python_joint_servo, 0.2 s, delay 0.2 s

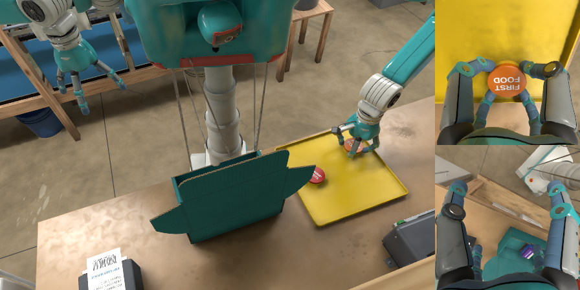R joints 65 82 -40 137 -71 99 162, 297 -294 279, 0 0 -100, 0 100 0, 126, tips 0 -73 123, 72 0 123, 0 72 123, -72 0 123. L joints 50 83 -81 121 -108 61 -64, 326 387 21, 0 0 -100, -47 -88 0, 49, tips 0 30 123, 31 0 123, 0 -32 123, -31 0 123. Torso joints 549. Base. Camera 838 28 753, -59 -4 -80, 2 100 -7
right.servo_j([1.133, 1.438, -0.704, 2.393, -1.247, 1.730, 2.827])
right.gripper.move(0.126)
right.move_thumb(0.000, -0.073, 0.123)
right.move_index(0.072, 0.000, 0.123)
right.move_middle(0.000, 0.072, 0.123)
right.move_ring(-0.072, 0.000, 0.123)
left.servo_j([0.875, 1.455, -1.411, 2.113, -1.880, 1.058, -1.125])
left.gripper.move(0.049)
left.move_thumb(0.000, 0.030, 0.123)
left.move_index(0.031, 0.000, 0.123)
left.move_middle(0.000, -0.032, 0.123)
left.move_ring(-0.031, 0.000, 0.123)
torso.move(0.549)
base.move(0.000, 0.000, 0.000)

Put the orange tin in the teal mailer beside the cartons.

right.servo_j([1.130, 1.438, -0.706, 2.392, -1.251, 1.729, 2.826])
left.servo_j([1.013, 1.422, -1.371, 2.180, -1.784, 1.193, -1.040])
left.gripper.move(0.034)
left.move_thumb(0.000, 0.023, 0.121)
left.move_index(0.020, 0.000, 0.119)
left.move_middle(0.000, -0.019, 0.119)
left.move_ring(-0.020, 0.000, 0.119)
torso.move(0.550)
